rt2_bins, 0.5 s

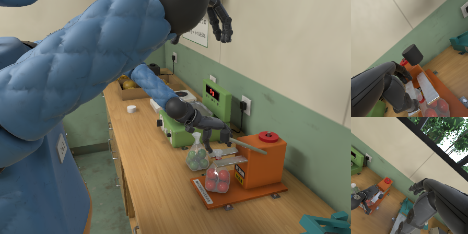R 461 35 604, 0 0 -100, 100 0 0, 96, tips 17 -13 122, 29 106 123, 6 107 125, -18 107 121. L 606 192 195, 26 0 -97, -97 0 -26, 53, tips 17 -12 123, 27 -81 124, 6 -82 125, -16 -82 121. Camera 198 -625 710, 27 87 -41, 95 -30 -2

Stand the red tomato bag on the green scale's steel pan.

0 128 128 128 128 128 128 0 128 128 128 128 128 128 128 128 128 128 128 128 127 128 104 128 128 128 155 128 123 128 128 135 128 128 135 128 129 135 128
